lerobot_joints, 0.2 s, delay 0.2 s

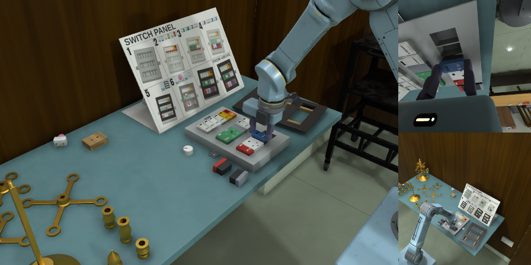R joints -8 31 -10 118 1 37 -108, 500 3 878, 0 0 -100, -100 0 0, 43. Torso joints 484. Camera 52 750 1475, 57 -60 -57, -73 -69 0
{"j1.pos": -8.0, "j2.pos": 30.7, "j3.pos": -10.0, "j4.pos": 118.3, "j5.pos": 0.7, "j6.pos": 36.7, "j7.pos": -108.5, "grip.pos": 60, "t1.pos": 484.2}

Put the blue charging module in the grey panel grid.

{"j1.pos": -7.4, "j2.pos": 33.2, "j3.pos": -9.2, "j4.pos": 118.4, "j5.pos": 1.9, "j6.pos": 34.1, "j7.pos": -108.1, "grip.pos": 46, "t1.pos": 483.9}
